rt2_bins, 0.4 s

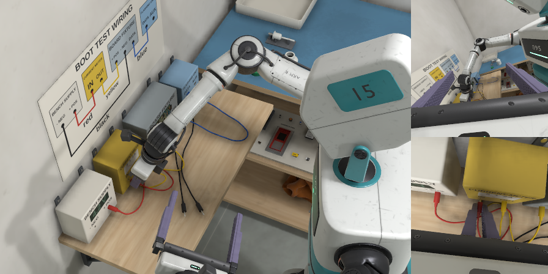R 618 -172 45, 37 -13 -92, -33 -95 0, 12. L 378 145 402, -5 -100 -7, -95 7 -32, 128. Camera 279 835 1427, 9 -65 -75, -99 -12 -1

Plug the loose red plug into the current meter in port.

0 135 126 128 128 126 128 255 128 128 128 128 128 128 0
